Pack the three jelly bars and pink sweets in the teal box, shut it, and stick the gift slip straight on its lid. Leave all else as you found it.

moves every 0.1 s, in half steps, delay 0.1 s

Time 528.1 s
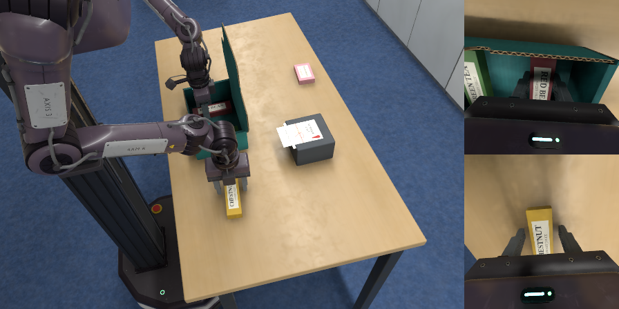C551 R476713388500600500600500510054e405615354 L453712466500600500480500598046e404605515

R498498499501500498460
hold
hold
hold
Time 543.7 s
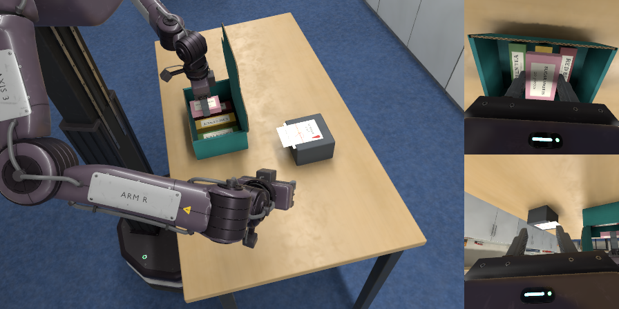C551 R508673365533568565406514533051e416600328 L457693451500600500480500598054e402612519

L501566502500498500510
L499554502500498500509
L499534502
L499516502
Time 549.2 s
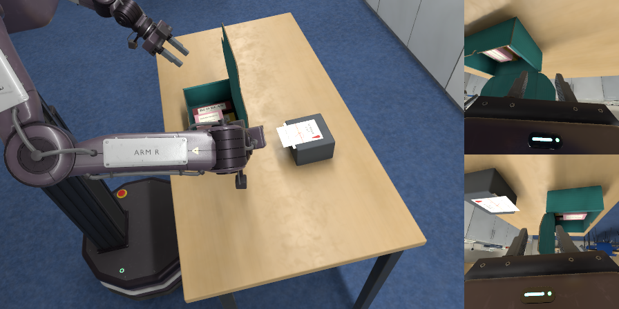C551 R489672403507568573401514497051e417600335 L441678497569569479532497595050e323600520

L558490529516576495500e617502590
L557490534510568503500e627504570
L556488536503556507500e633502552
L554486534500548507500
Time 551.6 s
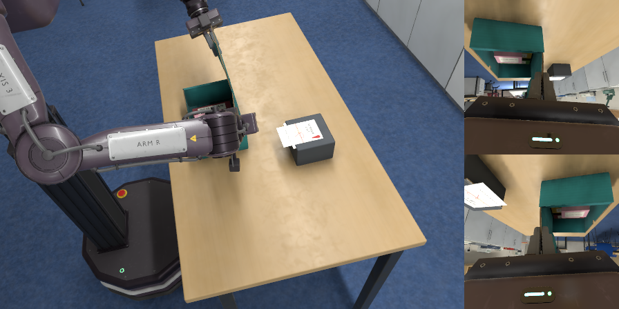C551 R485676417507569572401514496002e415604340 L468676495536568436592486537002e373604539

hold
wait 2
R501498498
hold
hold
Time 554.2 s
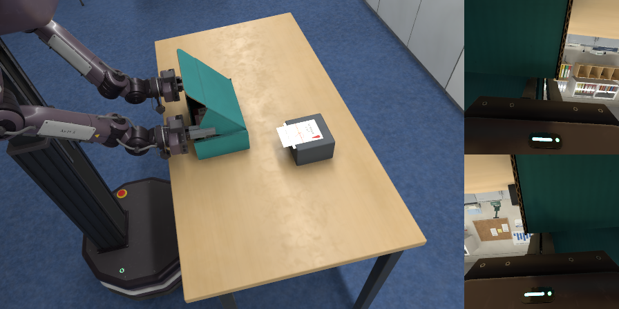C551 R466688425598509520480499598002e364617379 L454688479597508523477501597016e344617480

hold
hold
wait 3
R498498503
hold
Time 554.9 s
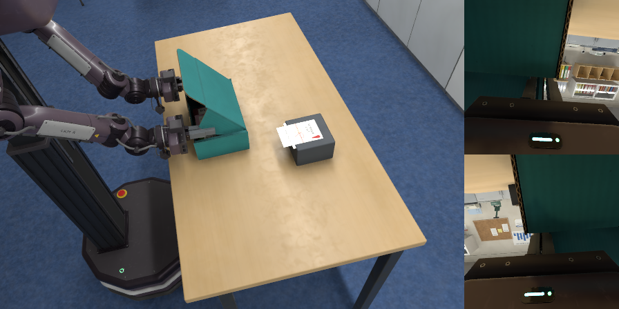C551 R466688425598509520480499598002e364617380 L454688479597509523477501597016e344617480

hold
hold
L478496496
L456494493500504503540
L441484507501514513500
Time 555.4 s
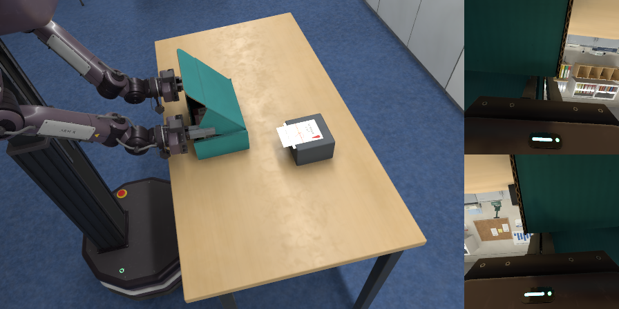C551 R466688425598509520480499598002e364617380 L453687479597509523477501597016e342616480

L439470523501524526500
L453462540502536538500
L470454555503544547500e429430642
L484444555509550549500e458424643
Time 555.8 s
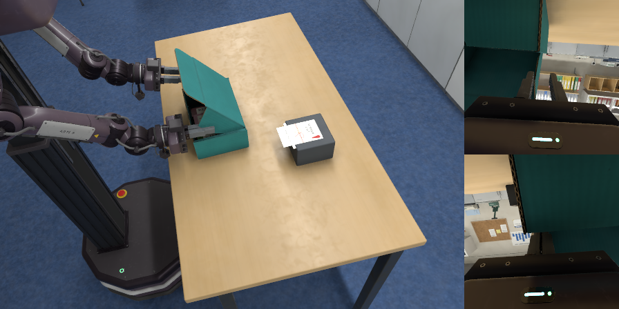C551 R465688426597509522478499598002e364617379 L441682483596527505495498600037e325608500

L496438539515560548500e504424658
L515434521524566542500
L532432501531568532500
L543434489535568523500
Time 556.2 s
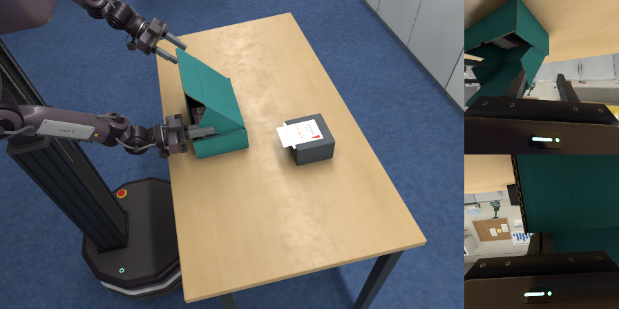C551 R465688426597509520480499598002e364617379 L440669492575560473539492592056e324592533

L547440480535564516500
L549444474535560510500e608532524
L549444464533560509500e617568481
L550446452530558510500e641578456
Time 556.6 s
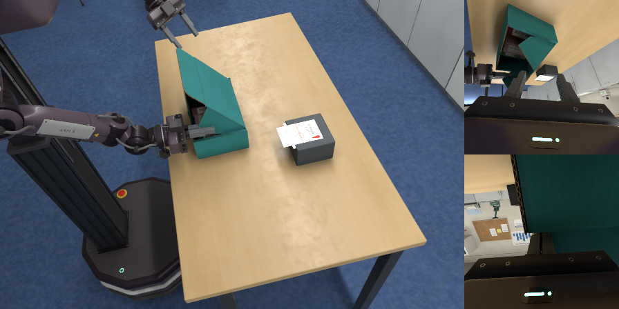C551 R466688426597509520479499598002e364617379 L449656488549578461579479558056e347592547

L548456426524548508500e655546467
L543470400516532505500e652506484
L533486386509516501500e625500474
L522498385e586516449
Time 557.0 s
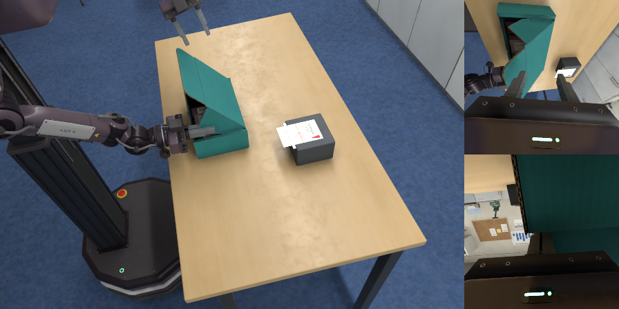C551 R466688426597509521479499598002e364617379 L459648473532587463594476523056e378601541

L503508401
L488516425500500500500
L472526453501500498500
L462536477501500496500
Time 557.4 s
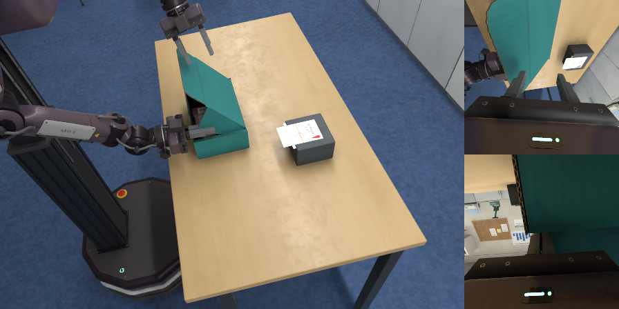C551 R466688425597509520480499598002e364617379 L461650452530588463595476520056e389605531

L460546491501500488500
R498498499 L467552494502500484500
L482558497505500484500
L499560502504500488500
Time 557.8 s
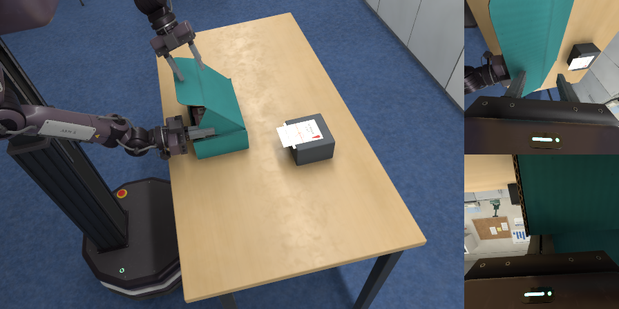C551 R465688425598508520480500598002e365617380 L454659449537586464593468520056e379607534

L514556505499500504500
R502496501500500503518 L523548506494500525488
L523536506493500534500
L516524505494500533500
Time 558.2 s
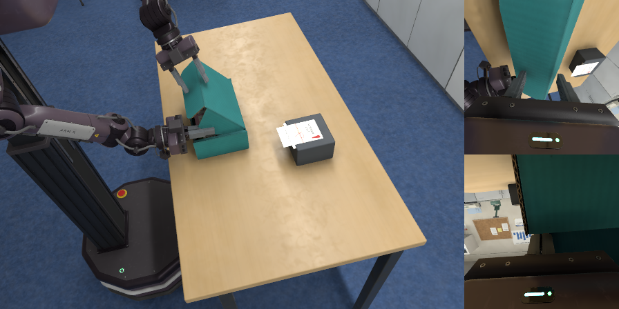C551 R466688425598509520480499598002e364617380 L456670449534587463594472521056e379608532

L509512504498500520500
hold
hold
hold
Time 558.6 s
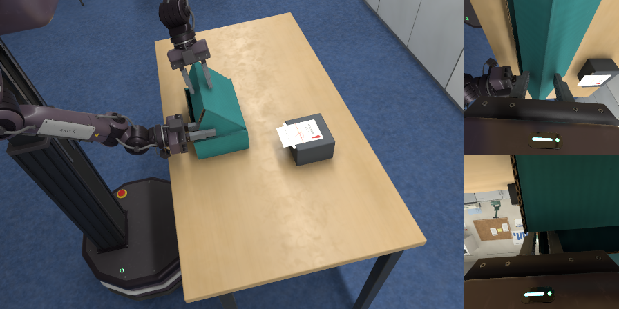C551 R466688425598509520480499598020e364617380 L458673450520590461597488521044e386609526

hold
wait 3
R500500497
hold
hold
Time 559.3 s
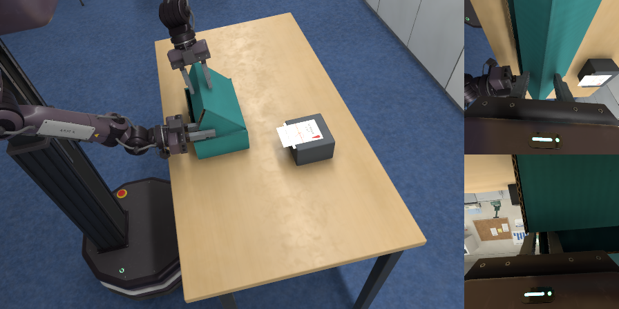C551 R466688425598509520480499598020e364617380 L458673450520590461597488521044e386609526

R500500500
hold
R497500500 L503502502500500500497
R482498497 L505502504
R463496490 L508504503501500498500
R442494480 L505506504502500494500
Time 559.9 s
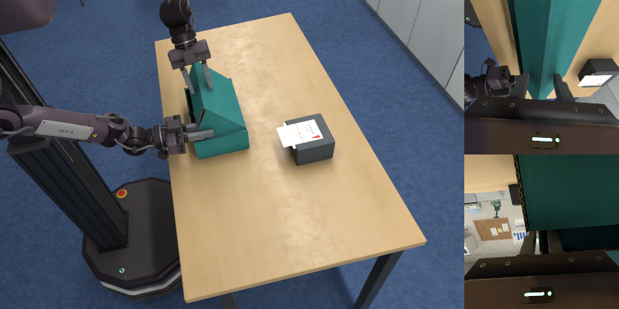C551 R463688425598509520480499598020e363617379 L458673450519590461597488520044e387609526

R430492471 L498508499503500490500
R434492452501500498500 L488518496504500481497
R448494435501500498523 L484524495504500474500
R486498445496498499500 L479532495506500467497
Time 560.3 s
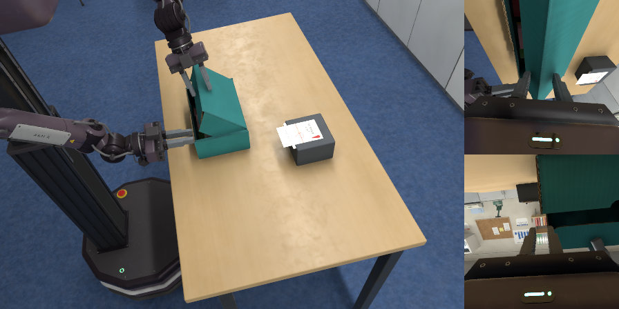C551 R450686417598509520480499598020e354612374 L457676450529588463595477519040e383609528

R524502463487496501500 L480538493509498464500
R564506467470492500500 L482538494507498463497
R587508462451484499500 L485536497506500465500
R591510470434474499500 L488530499506500472497
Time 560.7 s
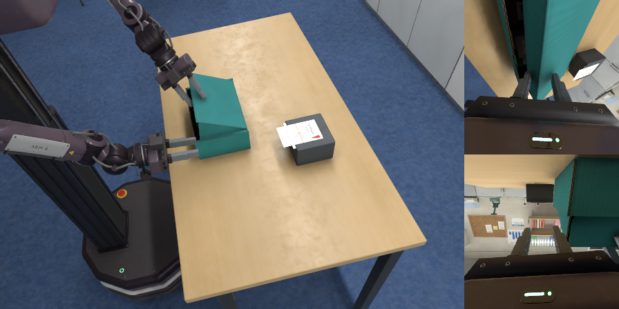C551 R457687408596513523475516596043e356612366 L453683449551579467586452518037e373608533

R585512482421468497500 L493522500507500480521
R580510496419462493500 L494512501504500488500
R573510508421456490500
R574508521423454484500
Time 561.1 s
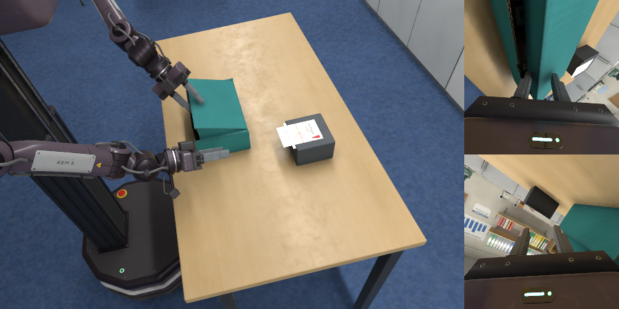C551 R476690405589527536456565562043e372613351 L452687448561573469579441517035e370609531

R578510532427452482500
R583508543439456483500
R584506548452462485500 L499502502500500503500
R563504543469476488500 L493500500496500519500e517494510
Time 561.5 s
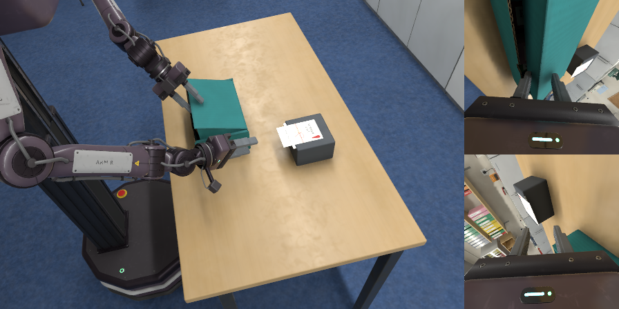C551 R494692412579537548455589505043e394612345 L451687448561573469579441516044e370609531

R539502528485488494500 L491496499491500540500
R520500517494494498500 L487498498488500551500
L487504498488500553500
L486516499491500550500e547512470
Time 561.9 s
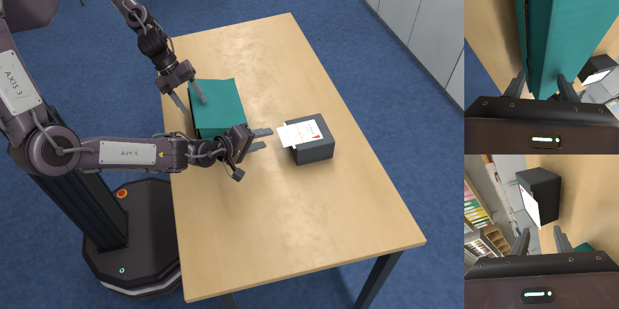C551 R503693418576539551459591491043e405613349 L450687448538585464593468520058e374609532

L487526501493500537500
L492528501495500524500
L494524501498500513500
L497516500
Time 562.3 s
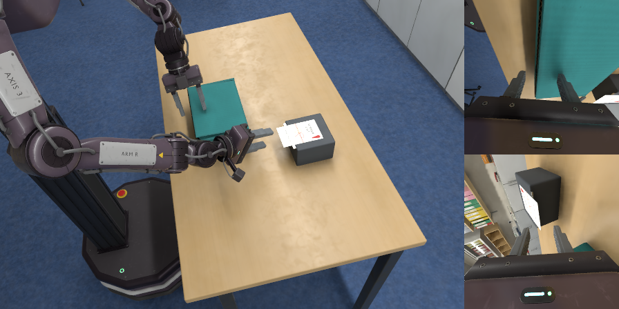C551 R503693417576540551459591491043e405613349 L448693448516590460597491521058e381611526

L497510500
R499500502 L497498500
R499500502 L497480500
L499458502
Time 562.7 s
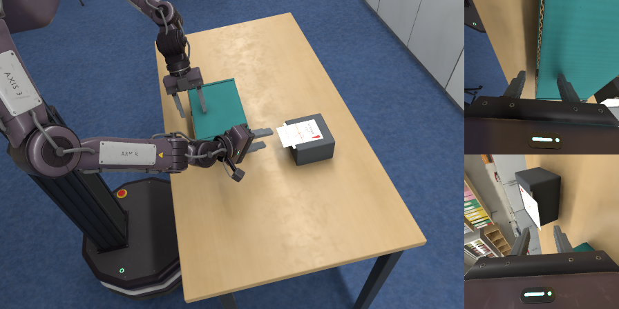C551 R503693418576540551459591491043e405613349 L448693448515590460598493521058e382611525

L499436502
L497442500
L498472499
hold
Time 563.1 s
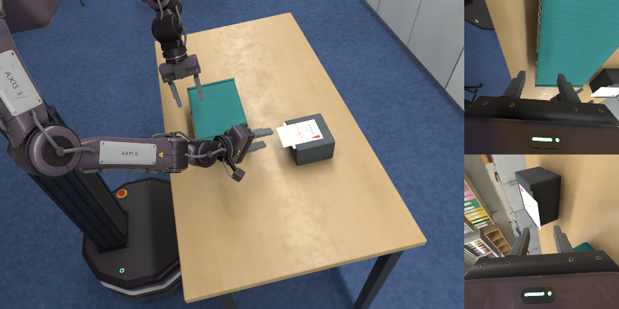C551 R503693418576539551459591491043e405613349 L448682448516590460598492521058e382610528

hold
hold
R512502504
R530504507
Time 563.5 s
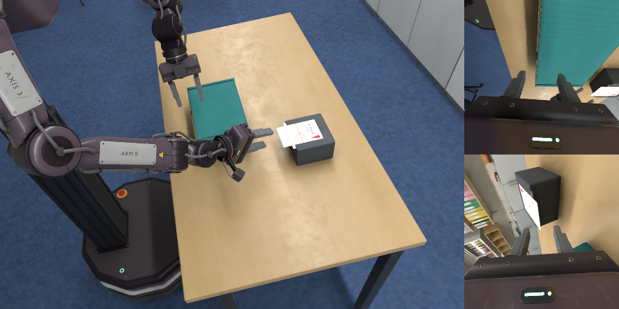C551 R503693418576540551459591491043e405613349 L448682448515590460598493521058e382610528

R545504510 L499498502
R551504512500498500460
R543502512499498502460
R531498508499500502460
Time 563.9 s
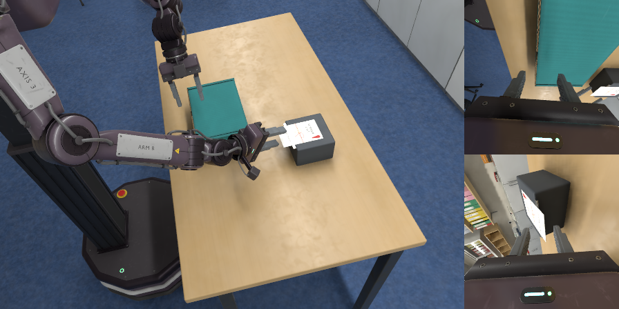C551 R514694420576539552459591491043e411614355 L448682448515590460598493521058e382610528

R515498503
hold
R498498499501500498465
hold
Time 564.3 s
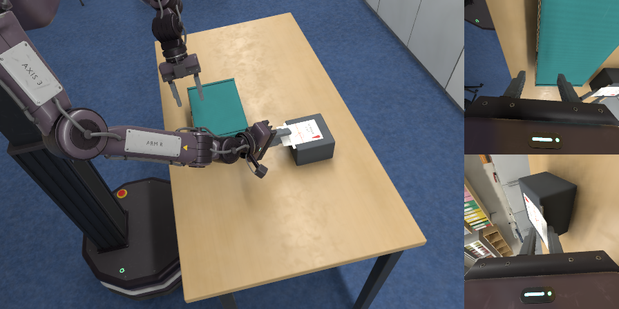C551 R517694420576540552458590491013e415614358 L448682448515590460598492521058e382610528

R499498502
hold
hold
hold
R486482499501500491500 L509498511500484503478
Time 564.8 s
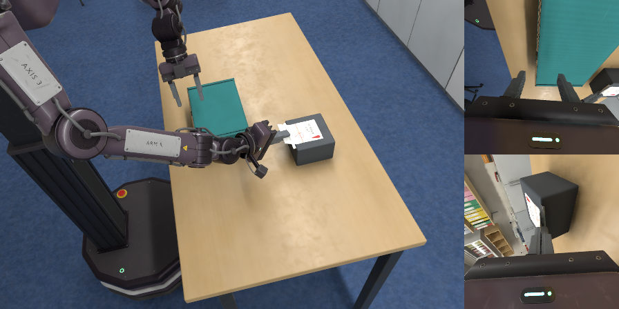C551 R517694420576539552459591491000e415614358 L448682448515590460598492521058e382610528

R471458496504500481500 L521498522501464508500
R447440498506500472500 L525496533503448510500
R431432507506502467500 L529496538505440511500
R411448527505502476500 L533496543505436511500
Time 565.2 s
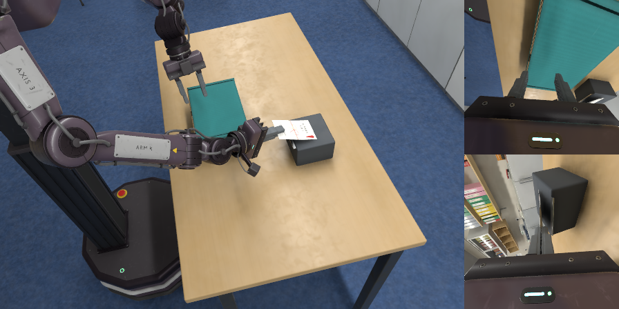C551 R511687420580528553471595494000e408614353 L452682452520592465590497544041e380611527

R399470548503500485500 L534496545503434512500
R394486561 L536496546503432512500
R392496567 L534498545503434512500
R393498566 L532498545505434511500
